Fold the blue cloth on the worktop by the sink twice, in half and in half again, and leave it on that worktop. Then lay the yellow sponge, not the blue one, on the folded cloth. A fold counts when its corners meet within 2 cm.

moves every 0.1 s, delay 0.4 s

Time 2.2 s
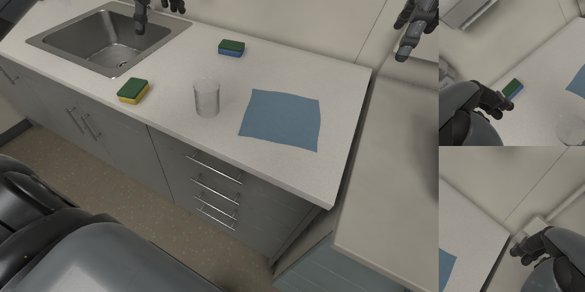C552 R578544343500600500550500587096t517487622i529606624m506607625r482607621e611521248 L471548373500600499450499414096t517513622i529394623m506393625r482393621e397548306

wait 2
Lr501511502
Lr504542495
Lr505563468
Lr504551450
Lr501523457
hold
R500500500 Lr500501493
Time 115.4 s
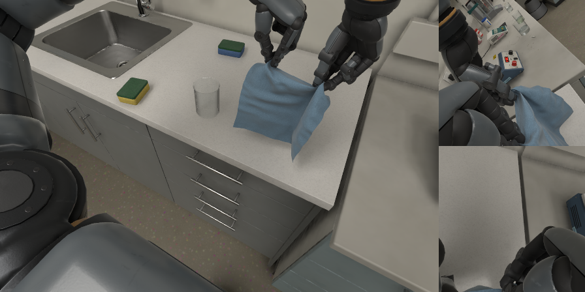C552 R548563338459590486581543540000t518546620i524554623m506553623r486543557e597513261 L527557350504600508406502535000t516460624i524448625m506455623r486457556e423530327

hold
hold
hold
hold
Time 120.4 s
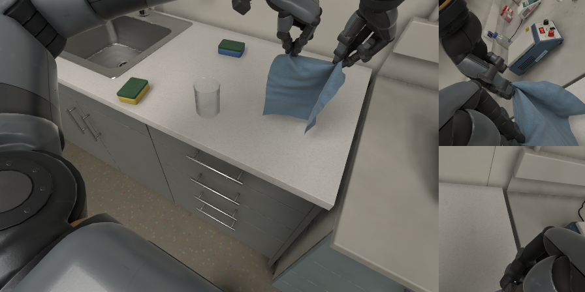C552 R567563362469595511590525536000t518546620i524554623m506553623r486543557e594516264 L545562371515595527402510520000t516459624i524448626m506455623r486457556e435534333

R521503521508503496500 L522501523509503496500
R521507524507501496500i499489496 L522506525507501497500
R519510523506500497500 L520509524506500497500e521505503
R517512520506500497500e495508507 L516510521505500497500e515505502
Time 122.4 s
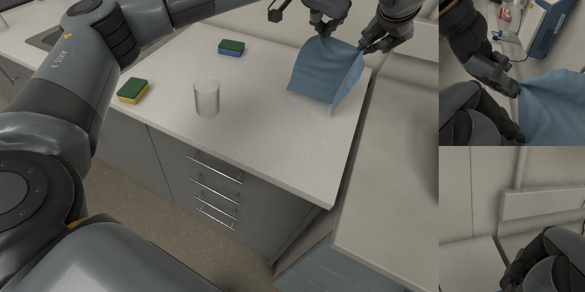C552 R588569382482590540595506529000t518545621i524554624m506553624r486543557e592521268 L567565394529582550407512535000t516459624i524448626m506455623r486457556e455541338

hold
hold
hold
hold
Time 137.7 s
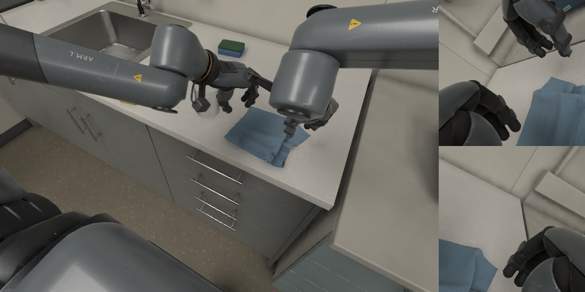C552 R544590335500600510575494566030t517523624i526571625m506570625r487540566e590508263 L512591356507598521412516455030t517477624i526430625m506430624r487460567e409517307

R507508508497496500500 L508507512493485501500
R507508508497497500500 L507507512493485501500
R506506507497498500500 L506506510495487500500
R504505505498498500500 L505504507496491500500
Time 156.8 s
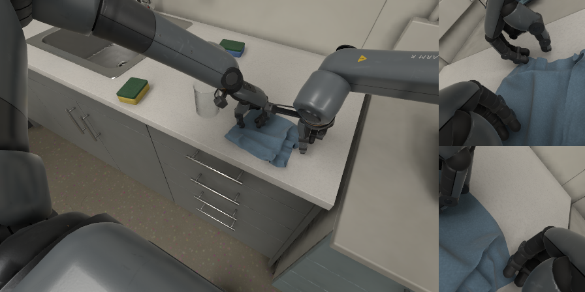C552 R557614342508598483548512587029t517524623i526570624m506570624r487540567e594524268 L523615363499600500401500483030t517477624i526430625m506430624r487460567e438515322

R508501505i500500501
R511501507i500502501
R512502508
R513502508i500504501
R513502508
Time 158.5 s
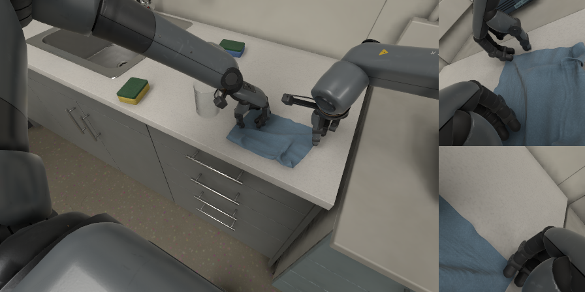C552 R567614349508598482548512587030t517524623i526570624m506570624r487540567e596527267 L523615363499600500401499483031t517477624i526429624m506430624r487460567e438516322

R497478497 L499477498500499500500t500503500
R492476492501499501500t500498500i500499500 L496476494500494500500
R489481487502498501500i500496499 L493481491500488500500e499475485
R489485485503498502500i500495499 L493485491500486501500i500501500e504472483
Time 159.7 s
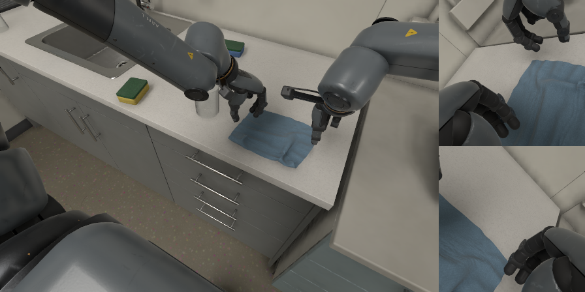C552 R558599338504599490542507590038t517520623i526574624m506574624r487540567e601515257 L517600356498600499414498450038t517481624i526426624m506426625r487460567e429501309

R490490487502498502500 L494489492500488501500
R493493492 L495493495500492501500
R497497497 L498498498
R499500500500500500500
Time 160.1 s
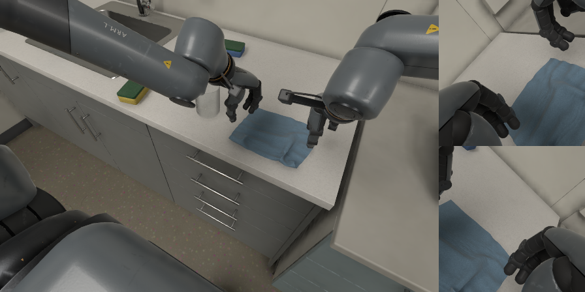C552 R551592330501600496538503592038t517520623i526574624m506574624r487540567e604510251 L514592351499600499430499429038t517481624i526426624m506426625r487460567e418505306

R500501500
Rt500499500i500501500m500501500 Lt500501500i500499500
R502502502t500493500i501506500m500507500 L502501502t500506500i501493500m500494500
R504505507t500488500i501512500m500512500 L505505507t500512500i501488500m500488500
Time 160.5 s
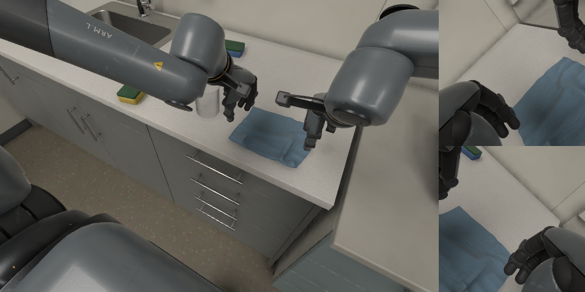C552 R549589327499600498537502593038t517520623i526574624m506574624r487540567e604509250 L512590349499600499437498422038t517481624i526426624m506426625r487460567e417506306

R506509513501499500500t500484500i501516500m500516500 L508509513500501499500t500516500i501484500m500484500
R508511518t500484500i501515500m500516500 L511511517t500516500i501485500m500484500
R509512519501499499500i501510500m500510500 L512512518500501499500i501490500e519503513
R509513518501498499500 L512512518e516506514
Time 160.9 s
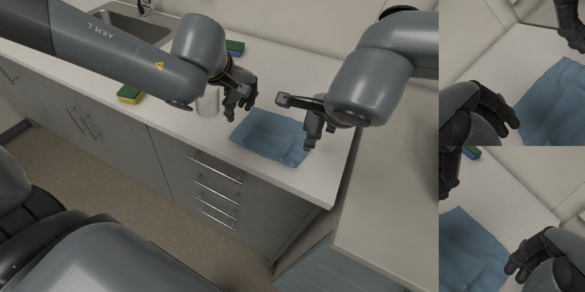C552 R549590328499600498537502593045t517516624i526578624m506578625r487540567e604510251 L513591350499600499437498423045t516484624i526422625m506422625r487460567e419504307

R508512518 L511512517501501499500
R508512518501499500500 L512512517
R509514517502499500500 L512514517501501499500
R509516516 L511515516
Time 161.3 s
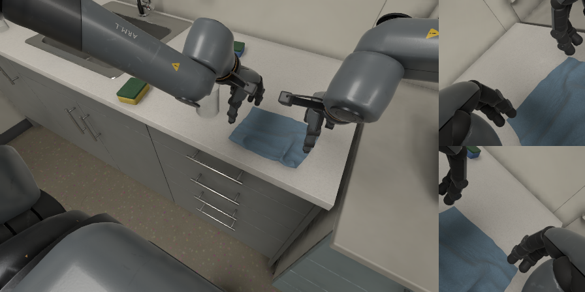C552 R552595336500600499535501594080t516499624i528595625m506595625r487540567e603514254 L517596357499600499436499423080t516501624i528405625m506405625r487460567e427504311

R506518512501499500500 L508517512500501499500
R504519509 L505519509e507516511
R503517506 L503517506e501518510
R502514504 L501514504e499515508
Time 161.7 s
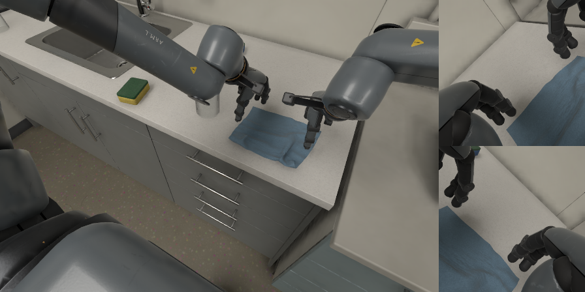C552 R556601344500600500533500594081t516498624i528596625m506596625r487540567e603519258 L522602365500600500434500425081t516502624i528405625m506404625r487460567e436506316

R501508501 L501508502e499510505
R500503500
L500500499
hold
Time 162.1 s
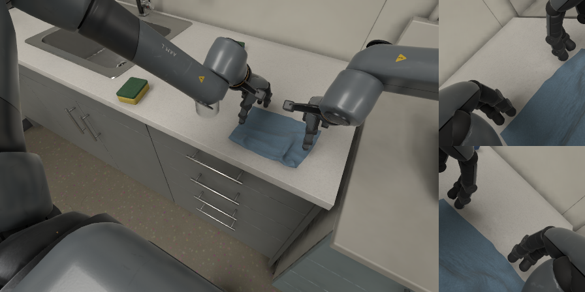C552 R558609347500600501533499595081t516498624i528596625m506596625r487540567e602523261 L525609369501600500434500425081t516502624i528405625m506404625r487460567e439512320

hold
hold
R500500500 L500501500
R500504500 L500504500
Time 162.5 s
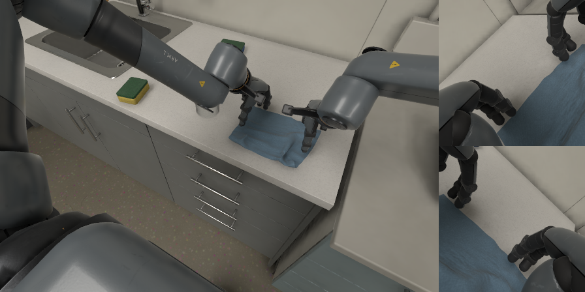C552 R558610348500600501533499595081t516498624i528596625m506596625r487540567e602524261 L525611369501600500434500425081t516502624i528405625m506404625r487460567e438513321

R500508500 L500507500
R501508500 L499506499
R501506500 L499503499
R500503499
hold
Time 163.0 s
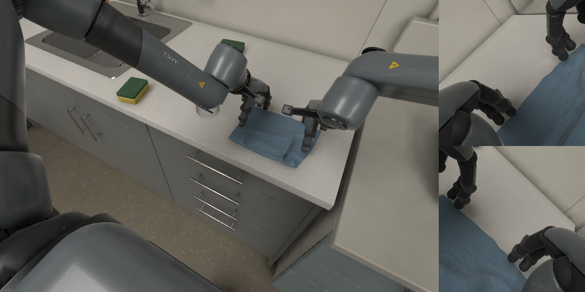C552 R558611348500600501533499595081t516498624i528596625m506596625r487540567e602525262 L525612369501600500434501425081t516502624i528405625m506404625r487460567e439514322

hold
hold
hold
R500501500 L500501500
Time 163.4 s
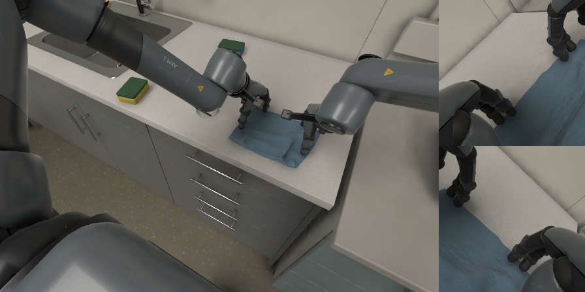C552 R559614348500600501533499595081t516498624i528596625m506596625r487540567e602526262 L525613369501600500434500425081t516502624i528405625m506404625r487460567e438515322

R500502500
R500503500
R500503500
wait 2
L499500499
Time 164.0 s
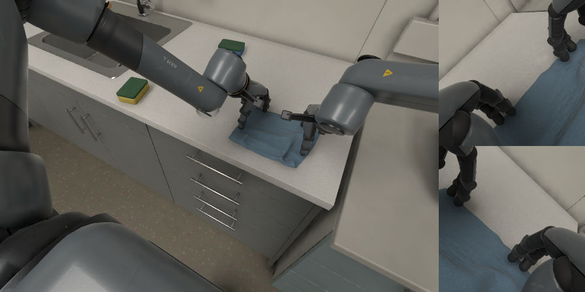C552 R559614348500600501533499594081t516498624i528596625m506596625r487540567e602526262 L525614369501600500434501425081t516502624i528405625m506404625r487460567e438515322

R500501500
R500502500 L499501500
R500503500 L499502500
R500503499
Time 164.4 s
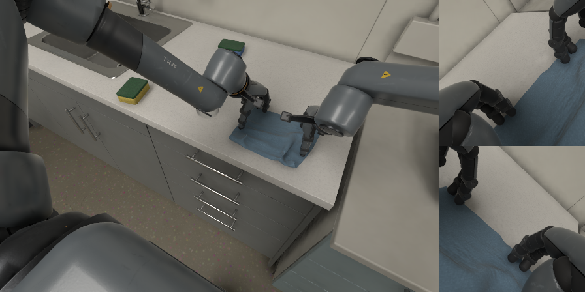C552 R559615348500600501533499594081t516498624i528596625m506596625r487540567e601526262 L524614369501600500434500425081t516502624i528405625m506404625r487460567e438515322

R500504499m500501500
hold
hold
Rt501501500
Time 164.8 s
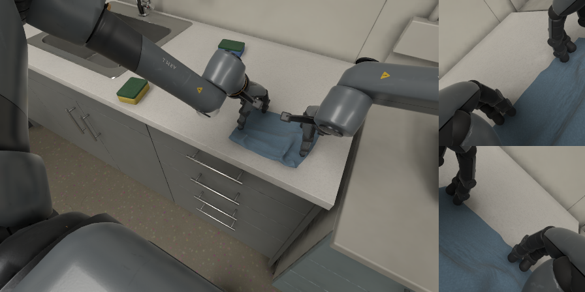C552 R559615348500600501533499594082t516497623i528596625m506596625r487540567e601527262 L524614369501600500434501425081t516502624i528405625m506404625r487460567e438516322

L500501500
R500503500
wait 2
Rt502501501
R500503499
hold
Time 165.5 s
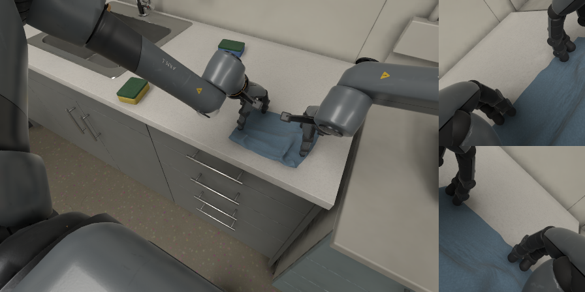C552 R559615348500600501533499595082t516497624i528596625m506596624r487540567e601527263 L524614369501600500434501425081t516502624i528405625m506404625r487460567e438516322

hold
hold
L499501500
L499502500
hold
L500500500
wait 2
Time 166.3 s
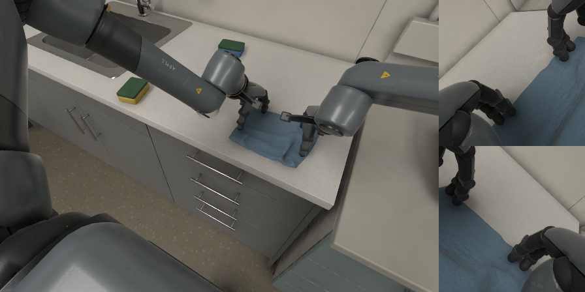C552 R559615348500600501533499595082t517497624i528596625m506596624r487540567e601527262 L524615369501600500434501425081t516502624i528405625m506404625r487460567e438516322

L500499500
Rt502501499 L499490497
L498478494
L496466492e491478486
Rm500500501 L493460489
Rt500501501 L486459489500501501500
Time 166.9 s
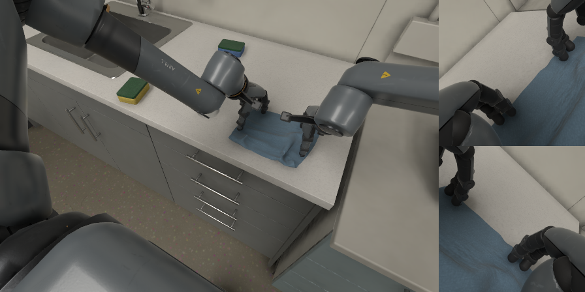C552 R559615348500600501533499595082t517497624i528596625m506596624r487540567e601526262 L524613368501600500434501425081t516502624i528405625m506404625r487460567e437515321

L479462490500502501500
R500503500m500499500 L473465491500505501500
L468469492500507501500
L467472492500507501500
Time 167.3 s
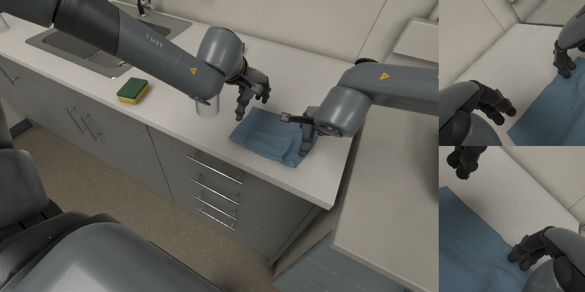C552 R558615348500600501533499595082t518498623i528596625m506596625r487540567e601527263 L520596364501600500434501425081t516502624i528405625m506404625r487460567e429506314

Rt499501500 L467473492500506501500
L471478494499505502500
L478483495499504502500
L488491498
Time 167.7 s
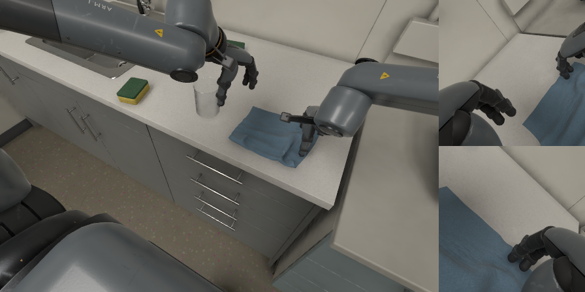C552 R559615348500600501533499594081t518498624i528596625m506596625r487540567e601527263 L507582359501600501427501431081t516502624i528405625m506404625r487460567e409513305

L496497500500501501500
Rt500500501
Rt500500501
Rt499500500
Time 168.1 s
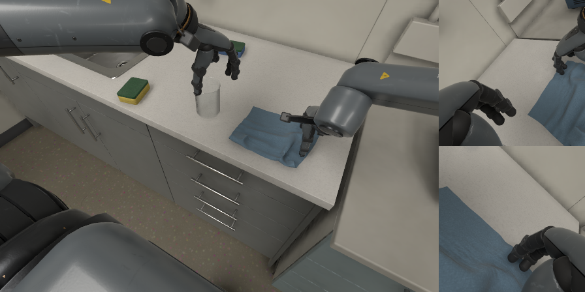C552 R559615348500600501533499594081t517498624i528596625m506596625r487540567e602527263 L498574357500600500423500436081t516502624i528405625m506404625r487460567e398527301

Rt500500499
Rt500501500i500498500m500498500r500500499
Rt500506501i500495501m500495500r500500497
Rt500507501i500495501 Le498510503
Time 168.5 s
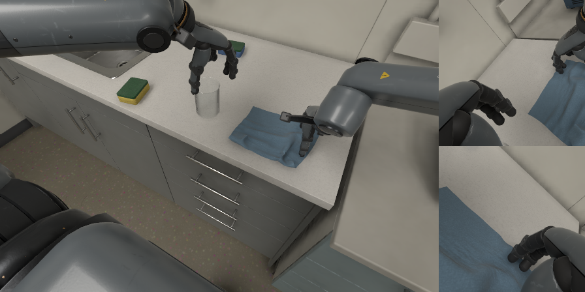C552 R558615348500600501533499594081t517498624i528596625m506596625r487540567e601527262 L497574357500600500423500436081t516502624i528405625m506404625r487460567e398527301

Rt500504501i500497500m500497500r500500497 Le497517505
Rt500502500r500500497 Le498519506
Rt500501500m500501500 L500501501e499524507
Rt500501500i500501500 L500500501e501530509
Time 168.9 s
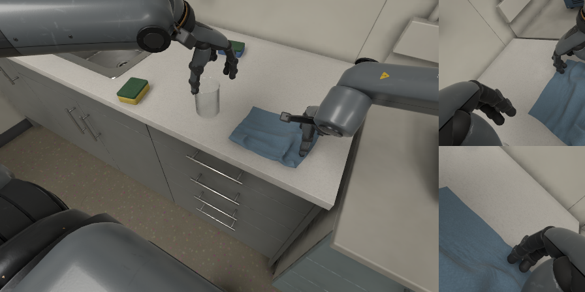C552 R558615348500600501533499594076t517499624i528592625m506592625r487540565e601527263 L497575357499600500423500436081t516502624i528405625m506404625r487460567e397529301

Rr500500501 Le501536509
Rt500501500e500500500 Le504539509
Rr500500502 Le508542510
Rr500500502 Le511542509
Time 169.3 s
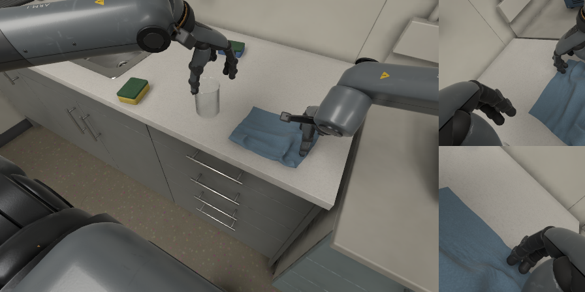C552 R558615348500600501533499594075t516499624i528591625m506591625r487540562e601527263 L497574357500600500423500436081t516502624i528405625m506404625r487460567e397540305

Rt501500500 Le515540509
L500500501500499500500e517540507
Rr500500501 Le515530505
hold
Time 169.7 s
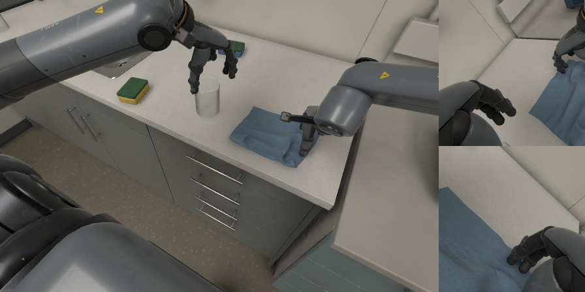C552 R558615348500600501533499594076t516499624i528591625m506592624r487540564e601526263 L497574357500600500423500436081t516502624i528405625m506404625r487460567e400558309

hold
hold
L510507502500499500500
L521516505500497500500
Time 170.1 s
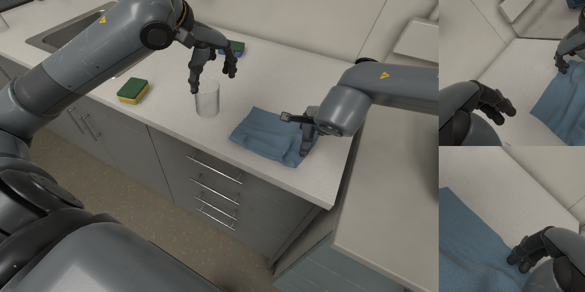C552 R558615348500600501533499594077t517498624i528591625m506592624r487540565e601526262 L497575357500600500423500436081t516502624i528405625m506404625r487460567e406570311

L530523508501495500500
L536528509501493499500
Rr500500501 L537531509500492499500
L535533510500493499500
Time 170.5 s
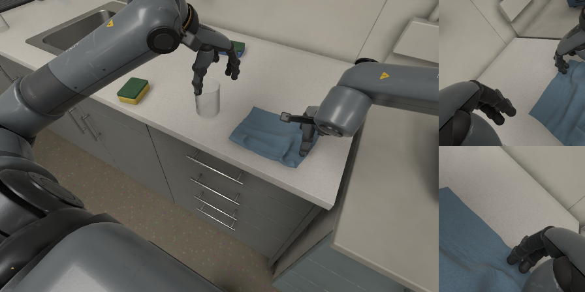C552 R559615348500600501533499594077t517498624i528591625m506592625r487540565e602527263 L502578358500600500425500434081t516502624i528405625m506404625r487460567e408570313

L530537512501495499500
L523541514
L514539513
L508533512
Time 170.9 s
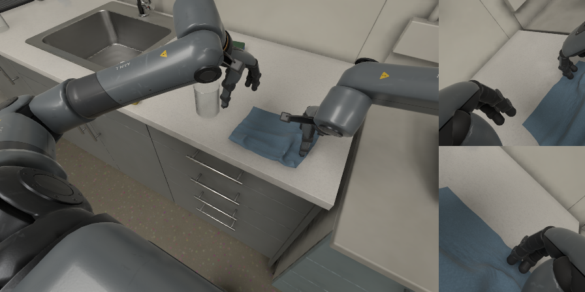C552 R558615348500600501533499594077t517498624i528591625m506592624r487540566e601526263 L517591362500600500432500426081t516502624i528405625m506404625r487460567e418573320

L505526510
L503518507
L501510503
hold
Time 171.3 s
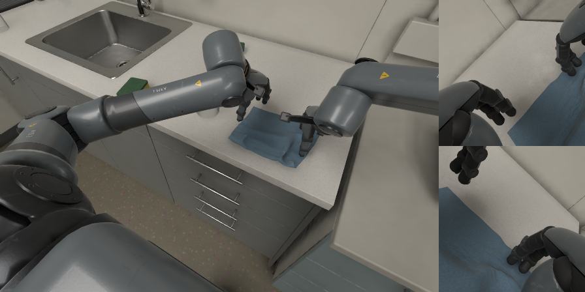C552 R558615348500600501533499595077t517498624i528591625m506592624r487540566e601526263 L524607367500600501434501425081t516502624i528405625m506404625r487460567e424580320

hold
hold
L500502500
L500505500
